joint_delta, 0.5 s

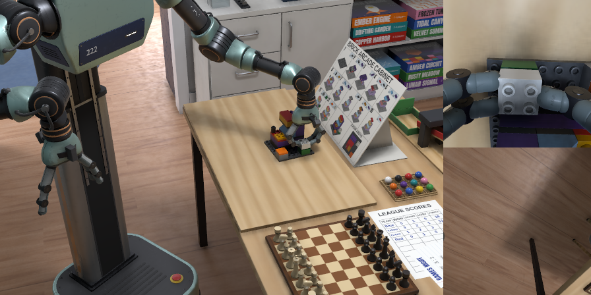R joints -3 72 133 74 -100 -49, 350 -359 325, 0 0 -100, 0 100 0, 126, tips 0 -75 146, 12 74 147, -12 74 147. L joints 6 34 72 36 -80 48, 432 485 47, 2 -2 -100, -52 -85 0, 26, tips 0 23 129, 12 -20 130, -12 -20 130. Torso joints 767. Base. Camera 1303 -942 1107, -55 64 -54, 77 64 -3

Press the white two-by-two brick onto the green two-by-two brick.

R513473498488472494500i500500500m500500500 L512486463488519483486t500486493i500512495m500512495 B500500500
